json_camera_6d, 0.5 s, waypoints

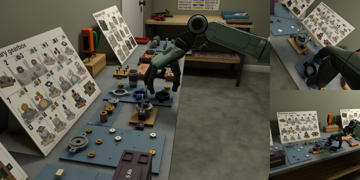R 108 -7 965, 0 91 41, -99 5 -12, 69, tips 20 11 149, 31 100 150, 8 99 150, -13 48 80. Camera 437, 0 -91 -42
{"arm": {"position": [0.108, -0.007, 0.965], "rotation": [0.129, 0.405, -0.905, -0.992, 0.055, -0.117], "gripper": 0.069, "thumb": [0.020, 0.011, 0.149], "index": [0.031, 0.100, 0.150], "middle": [0.008, 0.099, 0.150], "ring": [-0.013, 0.048, 0.080]}}

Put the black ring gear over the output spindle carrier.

{"arm": {"position": [0.107, 0.001, 0.968], "rotation": [0.126, 0.409, -0.904, -0.992, 0.057, -0.113], "gripper": 0.065, "thumb": [0.020, 0.013, 0.148], "index": [0.031, 0.098, 0.150], "middle": [0.008, 0.096, 0.150], "ring": [-0.013, 0.048, 0.079]}}
